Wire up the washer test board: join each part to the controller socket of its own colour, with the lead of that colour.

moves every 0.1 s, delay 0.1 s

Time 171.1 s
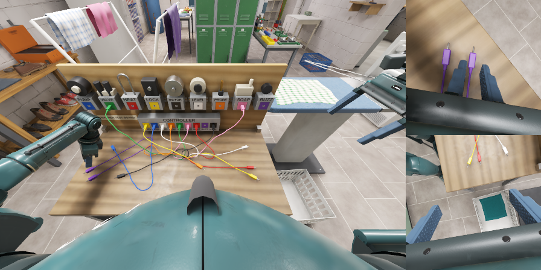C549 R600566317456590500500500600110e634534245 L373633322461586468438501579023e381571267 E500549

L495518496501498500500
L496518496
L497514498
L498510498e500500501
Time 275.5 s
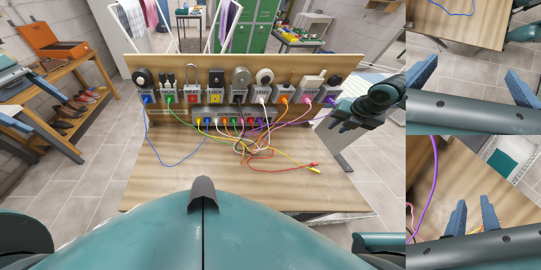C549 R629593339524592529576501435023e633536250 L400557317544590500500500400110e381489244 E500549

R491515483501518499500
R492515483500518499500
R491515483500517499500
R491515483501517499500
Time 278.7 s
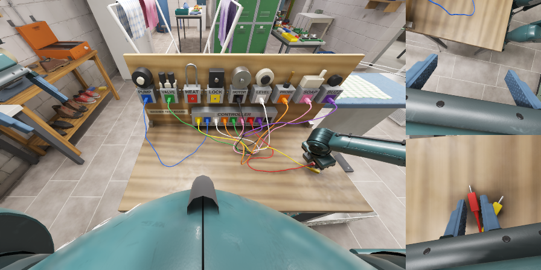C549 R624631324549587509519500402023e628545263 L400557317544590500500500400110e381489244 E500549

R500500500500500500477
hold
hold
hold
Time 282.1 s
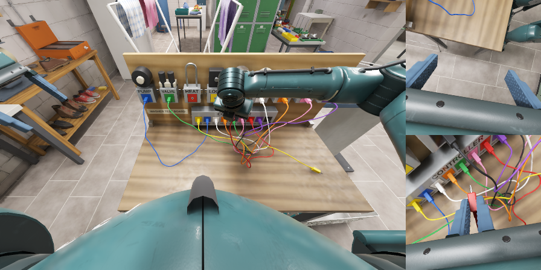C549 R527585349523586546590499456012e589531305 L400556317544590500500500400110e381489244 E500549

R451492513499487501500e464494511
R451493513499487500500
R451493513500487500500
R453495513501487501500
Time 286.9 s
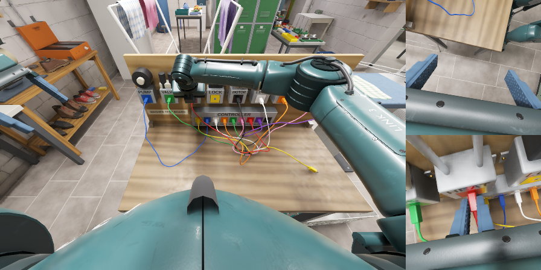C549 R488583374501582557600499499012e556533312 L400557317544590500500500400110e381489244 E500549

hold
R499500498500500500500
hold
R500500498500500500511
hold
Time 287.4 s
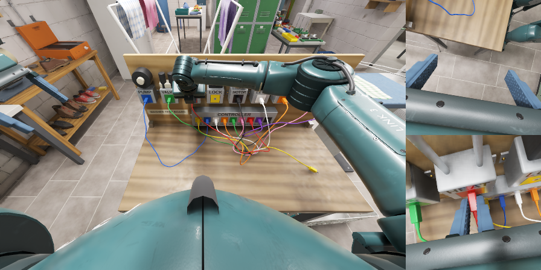C549 R488583374501582558600500499012e556533311 L400557317544590499500499400110e381489244 E500549

R500500499
R500498498499500500500
R499496495499501500500
R501492490499502500500
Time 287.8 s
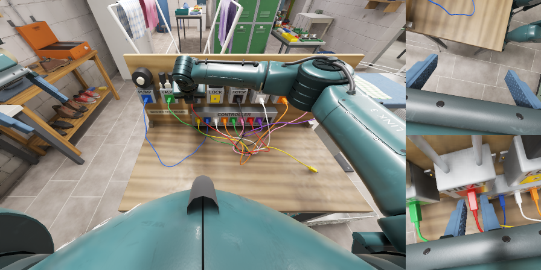C549 R488583373501582557600500500023e556533311 L400557317544590500500500400110e381489244 E500549

R503489485498504500500
R508488483497506500500
R514491482498509500500
R523496484499513500500e513493499
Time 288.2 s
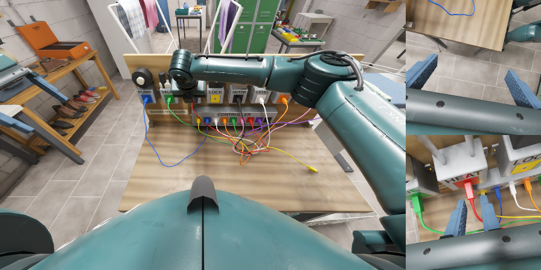C549 R490579367504584555600500494023e558530311 L400557317544590500500500400110e381489244 E500549

R530501485500516500500
R535505486500517500500
R536507487500517500500
R536507488500518500500
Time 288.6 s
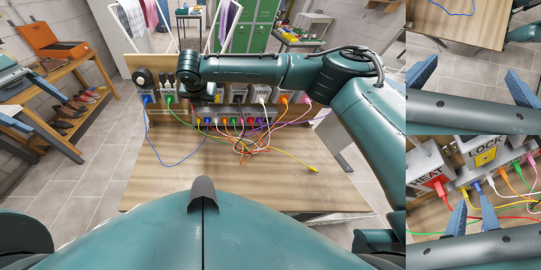C549 R502578360515584552596500472023e566529311 L400557317544590500500500400110e381489244 E500549

R536507487500518499500e518501497
R536508487500518499500e516501497
R535508487500518499500e518502496
R536509487500518500500
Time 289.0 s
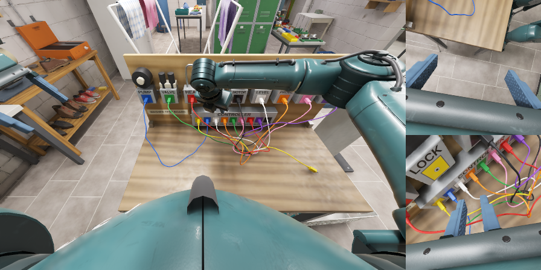C549 R518582355529584546585500447023e574530309 L400557317544590500500500400110e381489244 E500549

R536509488500518500500
R535509488500518499500e516500495
R535510487500518499500e516493494
R535509487500518499500e516489493
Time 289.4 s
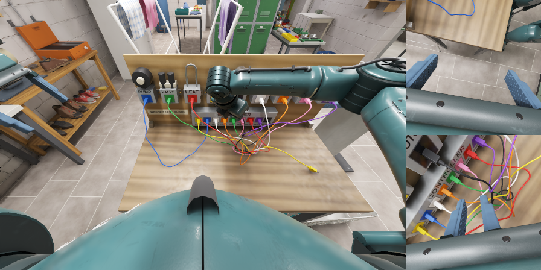C549 R534586349541584537567500426023e582532307 L400557317544590500500500400110e381489244 E500549

R535510487500517499500e518493492
R535509488500517500500e520499491
R535509487500518500500e519502491
R535511487500518499500
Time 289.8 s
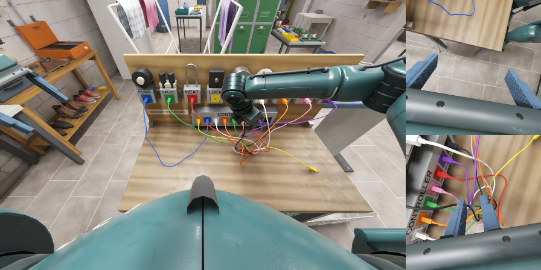C549 R549590343549583525545500411023e591529304 L400557317544590500500500400110e381489244 E500549

R535511488500517499500
R535511487500518499500
R535511487500518499500
R535510487500518499500
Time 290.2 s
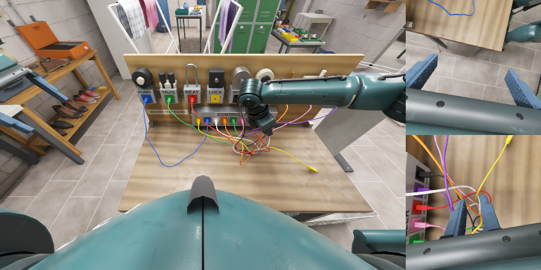C549 R565595338555583510519500402023e599532299 L400557317544590500500500400110e381489244 E500549

R535511487500518500500
R534511488500517500500e517504486
R534511488500517499500e517502485
R535511487500518499500
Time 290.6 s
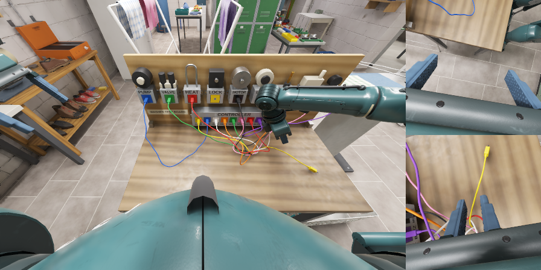C549 R580600332556583495492499400023e608535292 L400557317544590500500500400110e381489244 E500549

R535511487500518499500
R534511488500517500500
R534511487500517500500
R534511487500518499500
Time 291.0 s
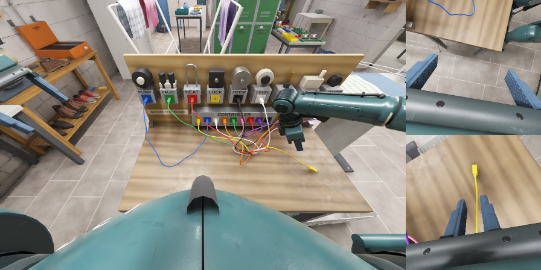C549 R596605327553582480466499406023e615537285 L400557317544590500500500400110e381489244 E500549

R534512488500518499500
R530515490500517501500
R525518491501515502500e507502490
R517521493503513502500
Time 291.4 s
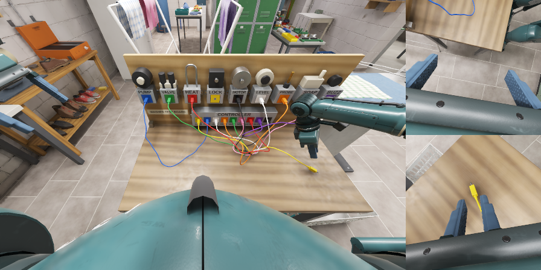C549 R610611321545582466442499419023e620540279 L400557317544590500500500400110e381489244 E500549

R510522496504511503500
R504519499503507503500
R501513500502504502500
R499507500502502501500
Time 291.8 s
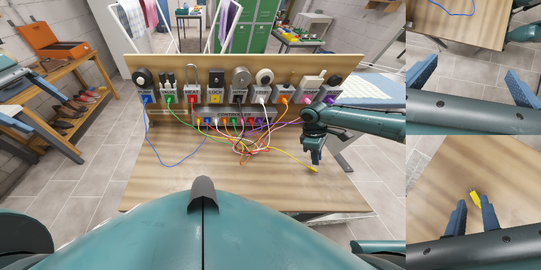C549 R616620319536586463429500430023e622542276 L400557317544590500500500400110e381489244 E500549

R500503500
hold
hold
R500501499501498502500
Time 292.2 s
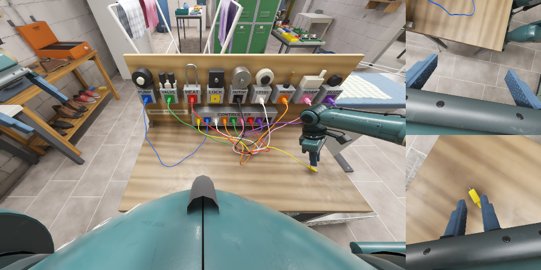C549 R616622319535587464428500431023e622543276 L400557317544590500500500400110e381489244 E500549

R500503499503495503500
R500506499505492505500
R500507498506490507500
R501508497506488509500
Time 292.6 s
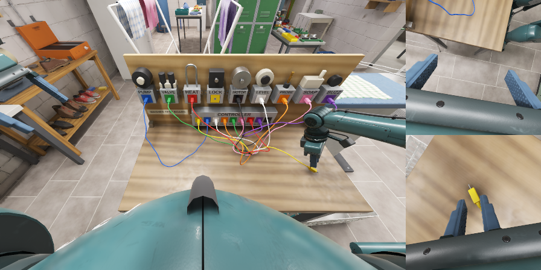C549 R616623319533590472434500425023e624543273 L400557317544590500500500400110e381489244 E500549

R501508498506488509500
R500509498505489509500
R500510498504490508500
R502511498503493506500
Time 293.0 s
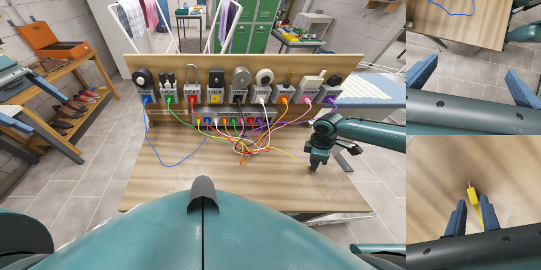C549 R616627318524596485449499414023e628542265 L400557317544590500500500400110e381489244 E500549

R503512498502496503500
R503510498
R502507499
R500504500
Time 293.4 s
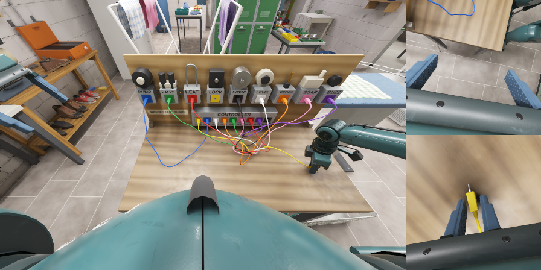C549 R617632317521597488453500412023e629543262 L400557317544590500500500400110e381489244 E500549

hold
R500500500
R501500500500500500477
hold
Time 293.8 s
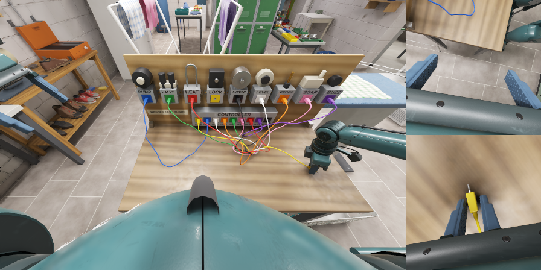C549 R617632317522597488453500412022e629543262 L400557317544590500500500400110e381489244 E500549

R500500500
hold
hold
hold
R500495500
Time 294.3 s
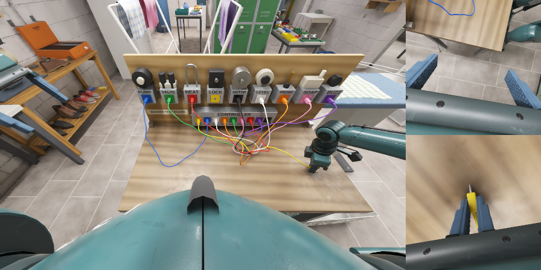C549 R617632317522597488453500412012e629543262 L400557317544590500500500400110e381489244 E500549

R500490500
R500482500500499499500
R500474500499497498500
R498469501498496498500
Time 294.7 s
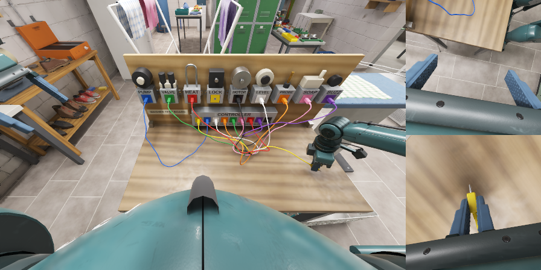C549 R617626317523597489454500411012e630542260 L400557317544590500500500400110e381489244 E500549

R494467503499495498500
R487471506499492498500e499491505
R481476508499488498500
R474482511499485498500
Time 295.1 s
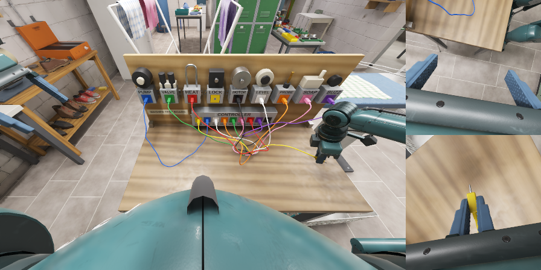C549 R613613319527596490464500407012e630539260 L400557317544590500500500400110e381489244 E500549

R469486513499483498500
R466487514500482499500
R465487514500481499500
R466487514500481499500
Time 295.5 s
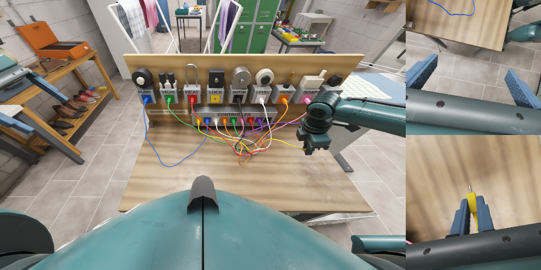C549 R599607324531595497490500401012e627538267 L400557317544590500500500400110e381489244 E500549

R466488514500482499500e488494523
R466488514500482499500e485492523
R465488514500482499500
R466488514500482499500
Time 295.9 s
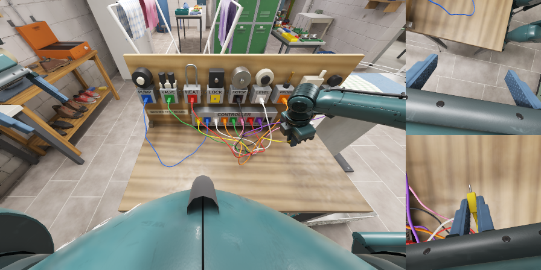C549 R584601331533594506518500402012e621535277 L400557317544590499500499400110e381489244 E500549

R466488514501482499500
R466488514501481499500
R466488514500481500500
R466488515500482500500
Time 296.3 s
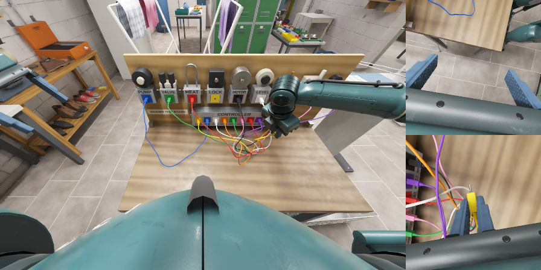C549 R569595337532594516545500411012e614533286 L400557317544590500500500400110e381489244 E500549

R466488515501482499500e480492518
R465488514501482499500e478490518
R465488514501482499500
R465488514501481500500
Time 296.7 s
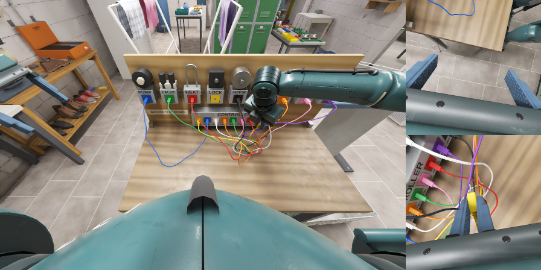C549 R553590343527593525568500427012e605531294 L400557317544590500500500400110e381489244 E500549

R466488514501481500500
R466488514501482500500
R465489514502482500500
R464491515502482500500e478494511
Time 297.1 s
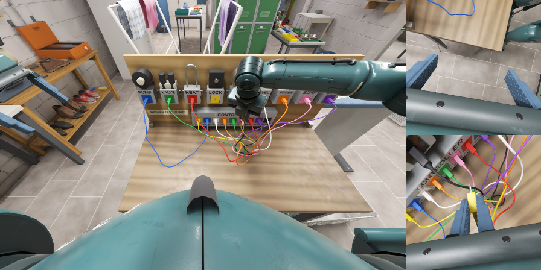C549 R538585349520592533586500449012e596529300 L400557317544590500500500400110e381489244 E500549

R464493515501482499500e476494511
R465495514501482500500e477497510
R466496515502482500500
R471499517503483500500
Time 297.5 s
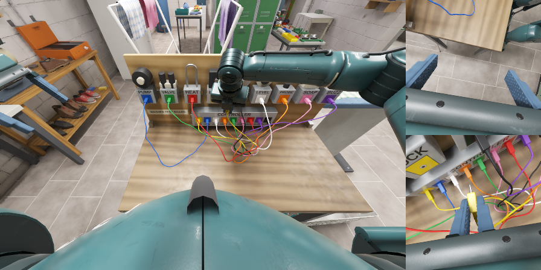C549 R522582356511591539597500474012e587526305 L400557317544590500500500400110e381489244 E500549

R477502518504485500500
R486504518505488500500
R494505517506491500500
R498504513505494500500
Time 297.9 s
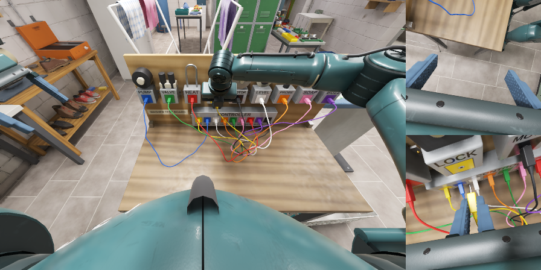C549 R514583364502588547600500495012e581528307 L400557317544590500500500400110e381489244 E500549

R499503508504497500500
hold
hold
hold
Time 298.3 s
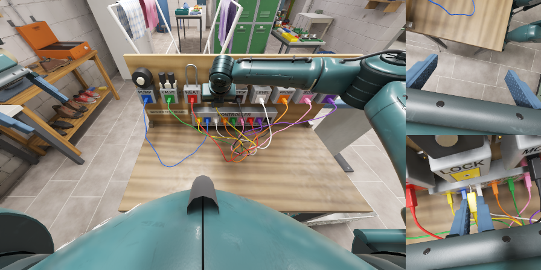C549 R514584367500586551600500499012e581529307 L400557317544590500500500400110e381489244 E500549

hold
R500500501
R500501503501499500500
R500502504
R500502505501500500500
R500501506
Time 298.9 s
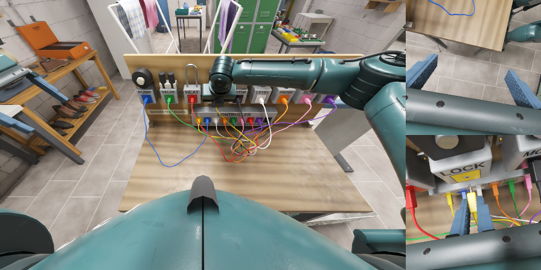C549 R514584368500586552600500500012e581530307 L400557317544590500500500400110e381489244 E500549

R500500506
R500500505
R500500505
R500499506
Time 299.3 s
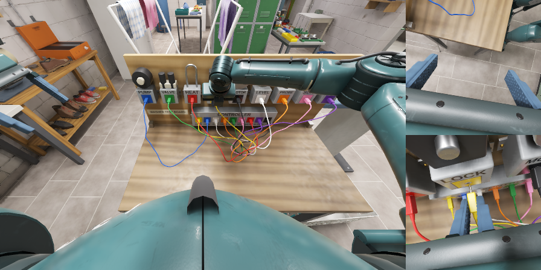C549 R514585370500585552600500500012e580530308 L400557317544590500500500400110e381489244 E500549

R500499507
R501501508
R501500508
R501501508e496497501
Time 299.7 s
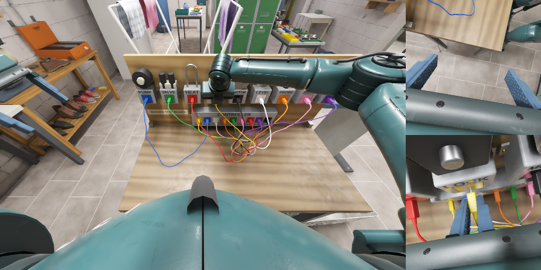C549 R514584372500585552600500500012e579531308 L400557317544590500500500400110e381489244 E500549

R501501509
R501501511
R501501512
R501501514
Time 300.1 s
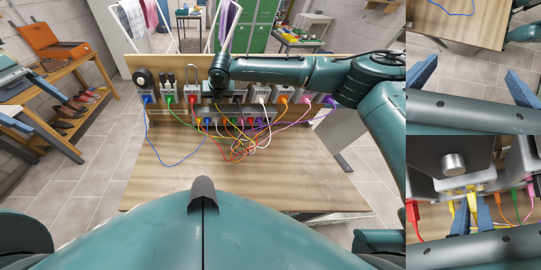C549 R513584374500586551600500500012e578530309 L400557317544590500500500400110e381489244 E500549

R501501515
R500502502500500500500
R500501502501500501500
hold
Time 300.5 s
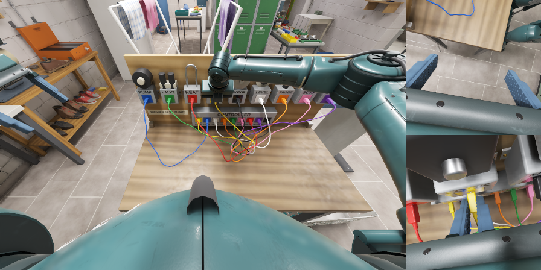C549 R513584374501586551600500500012e577530309 L400557317544590500500500400110e381489244 E500549

hold
R500501503
hold
R500501503501500500500
R501501501502500500500
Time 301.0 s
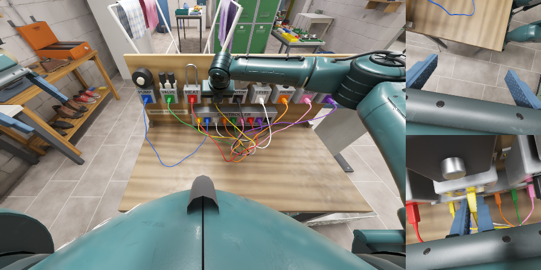C549 R513584374500586551600500500012e578530309 L400557317544590500500500400110e381489244 E500549

R501501499
R501500498
hold
hold
R500500499499500500510
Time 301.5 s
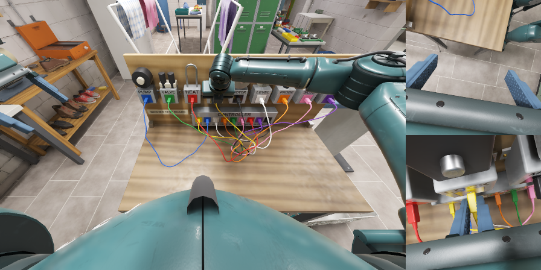C549 R514584373500585553600501500012e579530308 L400557317544590499500499400110e381489244 E500549

R500500500499500500508
hold
hold
R500500498499500500500
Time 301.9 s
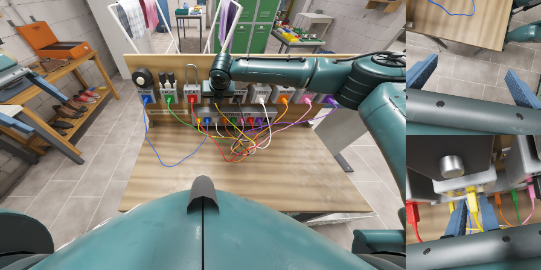C549 R514584374499585552600501500022e579530308 L400557317544590500500500400110e381489244 E500549

R500500497498500500500
R500500494496500500500
R499500492494500500500
R499499490492500499500
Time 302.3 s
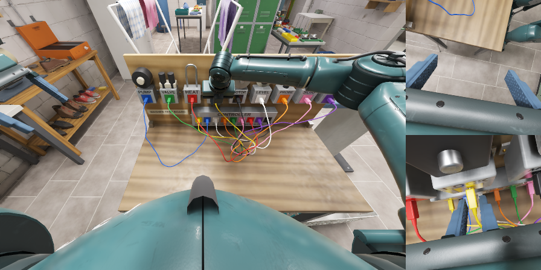C549 R514585372499588548600501500020e579530308 L400557317544590500500500400110e381489244 E500549

R500499489491500499500
R500500489492500500500
R500500491493500500500
R500500494495500500500
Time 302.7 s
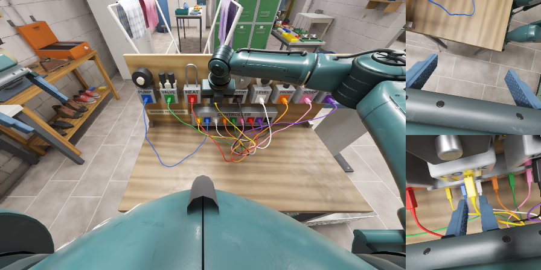C549 R513584367500593537600500500020e578530308 L400557317544590500500500400110e381489244 E500549

R500500496497501500500
hold
hold
R500500500500500500480
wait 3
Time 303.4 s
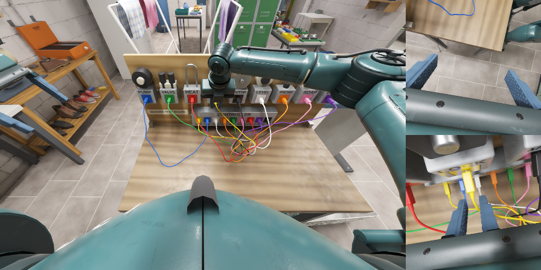C549 R513584366500594534600500499020e577530309 L400557317544590500500500400110e381489244 E500549

hold
hold
hold
hold
